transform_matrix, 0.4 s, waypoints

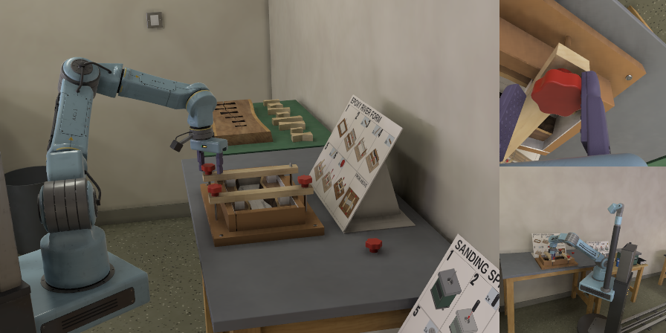R 549 134 111, 0 0 -100, -25 97 0, 52. Base. Camera -559 -1313 693, 63 71 -31, 74 -67 -5
matrix: -0.968 -0.252 0.004 0.549 -0.252 0.968 0.003 0.134 -0.005 0.002 -1.000 0.111; gripper: 0.052
base: 0.000 0.000 0.000

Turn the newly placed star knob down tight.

matrix: -0.810 -0.586 0.003 0.539 -0.586 0.810 0.001 0.138 -0.003 -0.001 -1.000 0.111
